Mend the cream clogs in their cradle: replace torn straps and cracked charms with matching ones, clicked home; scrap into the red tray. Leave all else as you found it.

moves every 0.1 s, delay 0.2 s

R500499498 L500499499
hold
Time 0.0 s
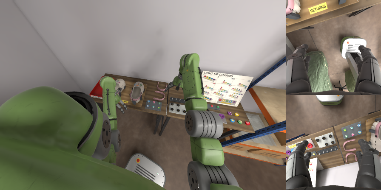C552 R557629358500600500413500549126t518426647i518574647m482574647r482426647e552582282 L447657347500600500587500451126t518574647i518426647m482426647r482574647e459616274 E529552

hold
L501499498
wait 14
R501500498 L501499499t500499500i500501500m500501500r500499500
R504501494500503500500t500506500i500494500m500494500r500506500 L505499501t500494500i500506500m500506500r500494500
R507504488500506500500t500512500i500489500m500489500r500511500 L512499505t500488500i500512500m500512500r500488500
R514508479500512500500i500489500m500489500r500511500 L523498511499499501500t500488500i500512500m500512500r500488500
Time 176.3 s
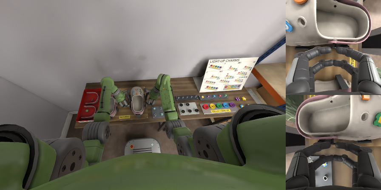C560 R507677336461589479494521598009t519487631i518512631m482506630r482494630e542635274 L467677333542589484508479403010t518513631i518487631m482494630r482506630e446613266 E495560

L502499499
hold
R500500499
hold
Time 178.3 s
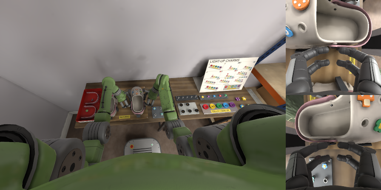C560 R505677336461589479494521598021t519480630i518518630m482517630r482483630e542635274 L468677333542589484508479403022t518519631i518482631m482483630r482517630e446613266 E495560

R501499499 L499499499
R504500499 L497500499
R507501499 L494501498
R508501498t500505500i500495500m500496500r500504500 L493501497500501500500t500495500i500505500m500504501r500495501
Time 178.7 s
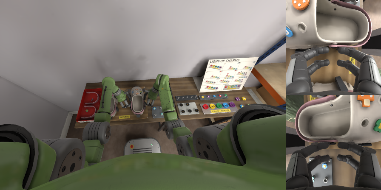C560 R505677336461589479494521598019t519482630i518518630m482517630r482483630e542635274 L468677333542589484508479403020t518518631i518482631m482483630r482517630e446613266 E495560

R507501498 L495501497
R504501498m500496500r500504500 Li500505500m500505500r500495500
Rt500503500i500495500m500496500r500505500 Lt500497500i500505500m500505500r500494500
Rt500503500i500495500m500496500 L500500499t500497500i500505500m500506500r500494500
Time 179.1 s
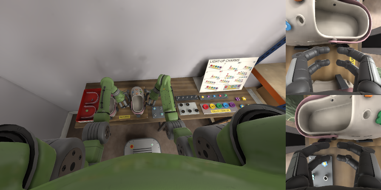C560 R508677336460589479494520598011t519486630i518514630m482514630r482486630e543635273 L466678333542589484507479403012t518513631i518486631m482486631r482513631e446613266 E495560

Rt500503500m500496500r500504500 Lt500497500i500505500m500505500r500495500
Rt500503500i500495500m500496500r500505500 Lt500496500i500505500m500505500r500494500
R498500499t500504500i500495500m500496500 L502499499t500496500i500505500m500505500
R496500499t500504500m500496500r500505500 L505499499t500496500
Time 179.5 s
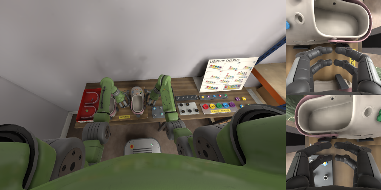C560 R508678335461589479494521598003t519490630i518509630m482510630r482490630e543635273 L466678333542589484507479403003t518510631i518491631m482492631r482507631e446613266 E495560

R494499498t500504500i500497500m500496500 L506499500t500500499i500501500m500502499r500498499
R494499498t500500499i500499499m500499499r500501499 L506499500t500498498i500505497m500506496r500494496
R493499499t500502499i500495498m500496498r500504498 L507499500
R493499499t500504497i500491495m500492495r500508495 L508499499t500496498i500506497m500507496r500493496
